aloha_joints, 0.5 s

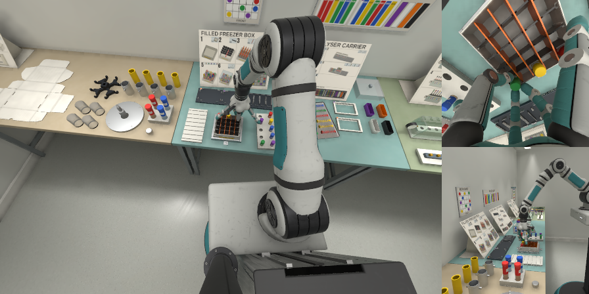R joints -7 43 102 0 34 16, 590 63 62, 0 0 -100, 99 -17 0, 22, tips 0 -19 147, 108 -35 133, 11 15 147, -11 15 147, -109 -35 133. Torso joints 779. Base. Camera 6 184 855, 45 -2 -89, -5 -100 0
[-0.115, 0.758, 1.782, 0.005, 0.598, 0.281, 0.14, 0.000, -0.019, 0.147, 0.108, -0.035, 0.133, 0.011, 0.015, 0.147, -0.011, 0.015, 0.147, -0.109, -0.035, 0.133, 0.779, 0.000, 0.000, 0.000]

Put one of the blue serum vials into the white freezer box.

[-0.072, 0.683, 1.839, 0.006, 0.617, 0.237, 0.17, 0.000, -0.022, 0.147, 0.113, -0.037, 0.129, 0.013, 0.017, 0.147, -0.012, 0.017, 0.147, -0.113, -0.036, 0.128, 0.779, 0.000, 0.000, 0.000]
